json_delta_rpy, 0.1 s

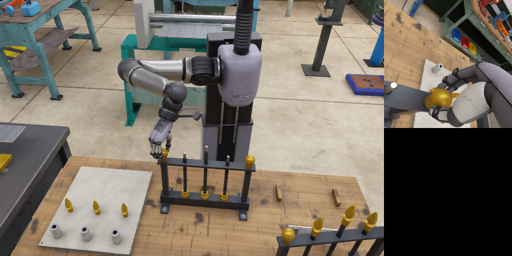R 438 -317 229, -1 1 -100, 77 -63 -2, 24, tips 12 18 104, 21 53 105, 6 56 105, -8 34 50. Base. Camera 1177 -276 906, -79 6 -61, 7 100 0

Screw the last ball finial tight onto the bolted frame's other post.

{"arm": {"position": {"x": 0.2, "y": -0.4, "z": -0.1}, "rotation": {"roll": -0.1, "pitch": -0.1, "yaw": -11.5}, "grip": 0.11, "thumb": {"thumb_x": 0.0, "thumb_y": 1.0, "thumb_z": -0.5}, "index": {"index_x": -0.3, "index_y": -1.2, "index_z": -0.9}}}
